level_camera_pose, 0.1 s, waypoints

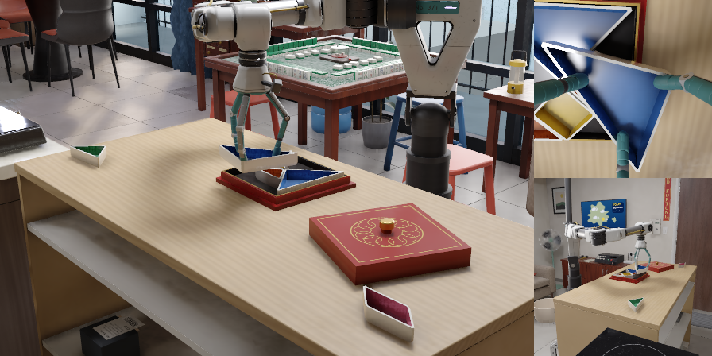R -39 560 1668, -2 100 0, -99 -2 -15, 81, tips 0 -50 199, 39 23 199, -40 23 200. Base. Camera 652, 0 35 94, 100 1 0
R490640667498600500401498485081t500500500i500500500m500500500 B500500500

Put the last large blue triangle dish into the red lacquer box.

R512640683499600501405499531116t500493500i527516498m484498500
